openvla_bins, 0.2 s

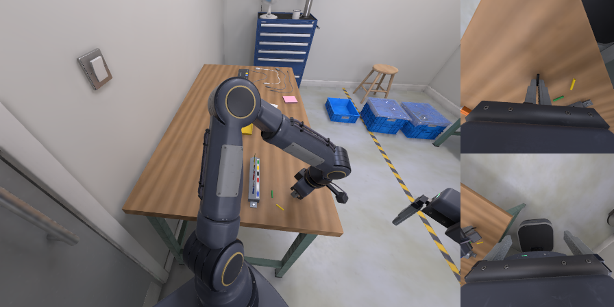R 419 187 387, 0 71 71, 56 59 -59, 110. L 237 144 671, -16 54 83, -79 44 -43, 4. Camera 1398, 0 -70 -71

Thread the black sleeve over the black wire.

128 128 128 128 128 128 255 124 110 114 115 137 108 1
